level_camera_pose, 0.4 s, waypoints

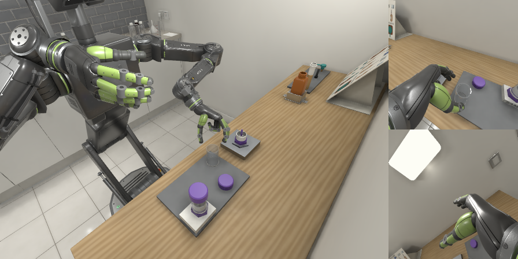R -106 137 352, 94 22 28, 26 11 -96, 96, tips 15 -12 123, 21 106 124, 4 106 125, -13 107 122, -28 104 102. L 37 489 522, -1 79 -62, -100 -1 0, 70, tips 15 -4 124, 24 -90 126, 6 -89 125, -10 -40 66, -21 -39 59. Base. Camera 1452, -4 64 77, 100 7 0
R473534338594522528526511404096t500500500i500500500m500500500r500500500l500500500 L509622380499579438400499500070t500500500i500500500m500500500r500500500l500500500 B500500500

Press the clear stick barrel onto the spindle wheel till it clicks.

R474534338 L509630375499579439400499501057t500492500i500505500m500508500
